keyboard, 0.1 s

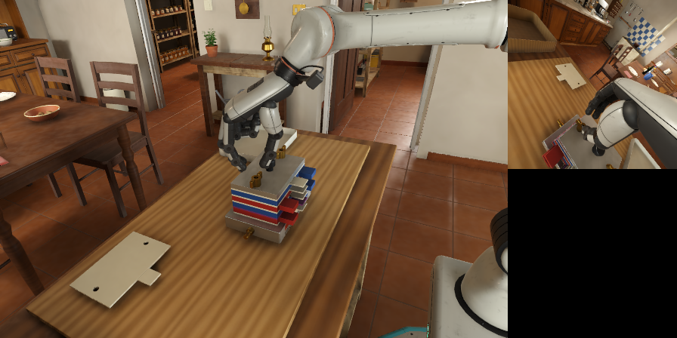R -21 356 621, 0 100 0, -100 0 6, 28, tips 22 41 176, 33 89 177, 9 91 177, -14 57 93, -30 56 84. Base. Camera 566, -3 52 85, 100 5 0

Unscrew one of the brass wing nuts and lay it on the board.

> d1 f4 w1 x5 thumb 1 8 -2 index 0 -4 -1 middle 0 -3 -2 little 0 0 -1
